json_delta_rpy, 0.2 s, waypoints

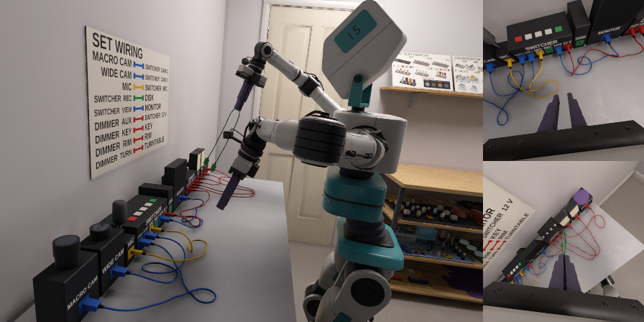R 542 -128 400, 30 14 -94, -61 -73 -30, 3. L 427 289 130, 37 4 -93, 10 -99 -1, 21. Base. Camera 146 1069 468, 28 -93 -23, -95 -31 9

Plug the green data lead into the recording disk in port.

{"right": {"position": {"x": -20.0, "y": 62.1, "z": -6.0}, "rotation": {"roll": 1.1, "pitch": 0.0, "yaw": 5.5}, "grip": 0.00}, "left": {"position": {"x": -0.1, "y": -0.1, "z": 0.1}}}
